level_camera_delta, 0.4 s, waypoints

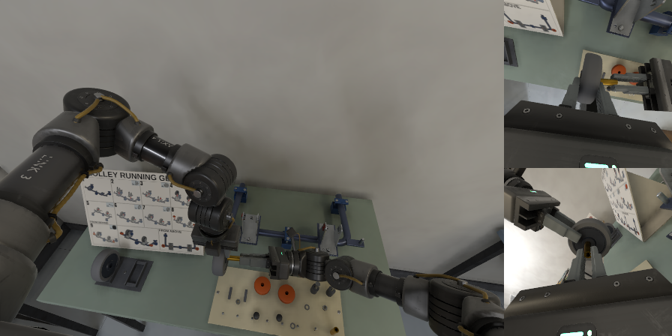R -23 655 261, -100 -8 4, -3 70 71, 13. L -86 618 267, 0 100 0, 99 1 -16, 30. Base. Camera 816, 0 73 69, 100 0 0

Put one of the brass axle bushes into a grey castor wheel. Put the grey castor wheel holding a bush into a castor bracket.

R498501502500500500488 L501499499500500500470 B500500500
